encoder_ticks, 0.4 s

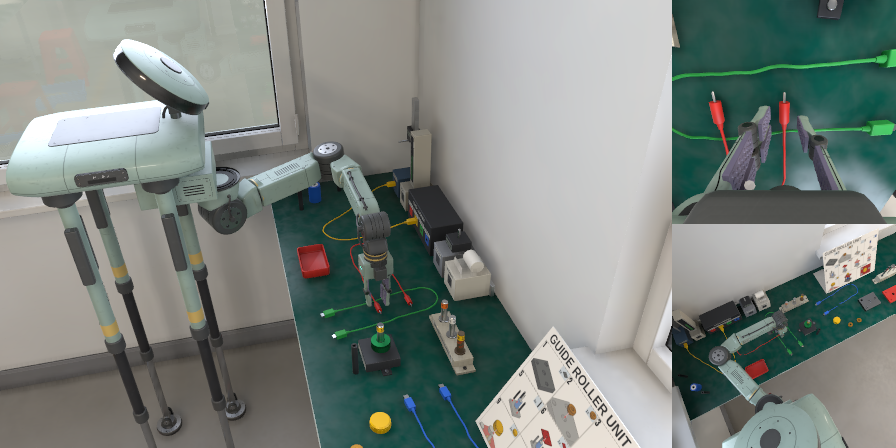R joints -25 97 90 112 -97 -87 -2, 616 -240 35, 0 0 -100, -100 -9 0, 34. Torso joints 611. Base. Camera 322 -1508 1175, 12 82 -56, 98 -19 -6
1765,3154,3072,3328,950,1057,2021,34,611,0,0,2048

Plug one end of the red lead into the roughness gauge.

1766,3138,3090,3330,972,1068,2019,34,611,0,0,2048
